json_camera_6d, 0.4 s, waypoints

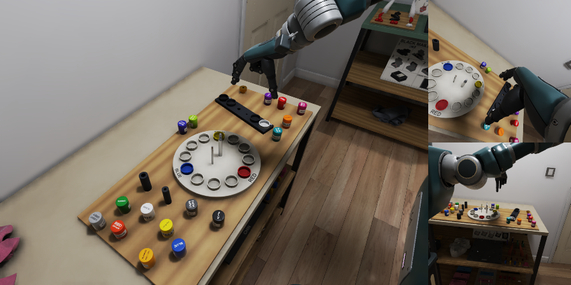R 105 -147 658, -1 70 72, -80 -43 41, 96, tips 15 -12 123, 23 106 124, 6 106 125, -10 39 67, -21 38 61. Base. Camera 609, -1 -71 -71
{"arm": {"position": [0.105, -0.147, 0.658], "rotation": [-0.596, 0.575, -0.561, -0.803, -0.432, 0.411], "gripper": 0.096, "thumb": [0.015, -0.012, 0.123], "index": [0.023, 0.106, 0.124], "middle": [0.006, 0.106, 0.125], "ring": [-0.010, 0.039, 0.067], "little": [-0.021, 0.038, 0.061]}, "base": [0.000, 0.000, 0.000]}

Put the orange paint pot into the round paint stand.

{"arm": {"position": [0.180, -0.191, 0.734], "rotation": [-0.749, 0.491, -0.445, -0.662, -0.590, 0.463], "gripper": 0.096, "thumb": [0.015, -0.012, 0.123], "index": [0.023, 0.106, 0.124], "middle": [0.006, 0.106, 0.125], "ring": [-0.010, 0.040, 0.066], "little": [-0.021, 0.039, 0.060]}, "base": [0.000, 0.000, 0.000]}
